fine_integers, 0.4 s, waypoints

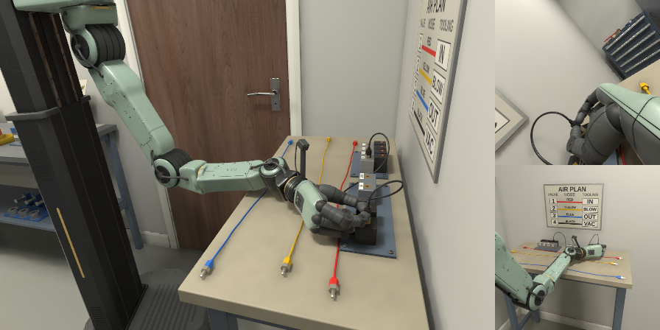R 744 -401 59, 93 -33 -16, -33 -94 5, 0, tips 25 42 129, 25 69 131, 8 54 76, -13 51 67. Camera 574 -934 411, -10 91 -39, 99 7 -9
74350,-40101,5890,21908,-3224,18502,12,2479,4228,12904,2510,6873,13102,803,5428,7619,-1340,5144,6743

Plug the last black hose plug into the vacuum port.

74061,-40103,3902,22019,-3274,18280,0,2468,6203,11731,2837,4965,11850,806,5429,7611,-1335,5065,6822
